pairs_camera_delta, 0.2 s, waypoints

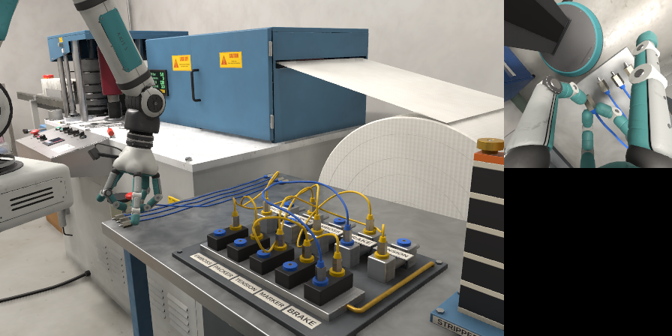R -282 98 987, -17 98 9, 77 7 64, 21, tips 0 -17 132, 101 -33 139, 13 15 132, -11 14 132, -100 -32 140. Base. Camera 1189, -3 -97 -26

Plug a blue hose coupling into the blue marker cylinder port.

position x=+2 y=-7 z=-2 rotation rx=+0.2 ry=-0.2 rz=-0.2 grip=-14 thumb thumb_x=+0 thumb_y=+4 thumb_z=-3 index index_x=-1 index_y=+0 index_z=+1 middle middle_x=-4 middle_y=-3 middle_z=-3 ring ring_x=+4 ring_y=-3 ring_z=-3 little little_x=+4 little_y=+1 little_z=+3 | base forward=+0 left=+0 turn_left=+0.0
